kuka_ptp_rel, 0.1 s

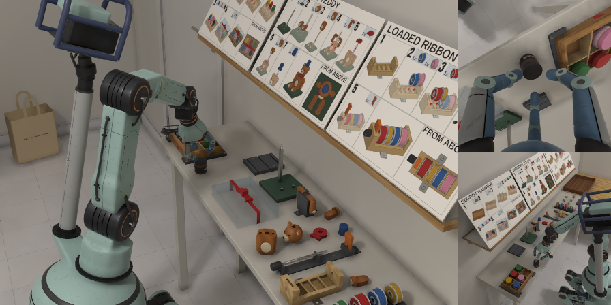R joints -36 -10 119 -15 40 13, 380 226 85, 30 18 -94, 81 47 35, 46, tips 0 -31 146, 27 15 147, -27 15 147. Torso joints 8. Base. Camera -404 -1370 1065, 43 76 -48, 87 -49 0

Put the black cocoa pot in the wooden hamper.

PTP_REL {A1 0.15, A2 0.70, A3 0.17, A4 -0.03, A5 -0.66, A6 0.05}
GRIP(51.9)
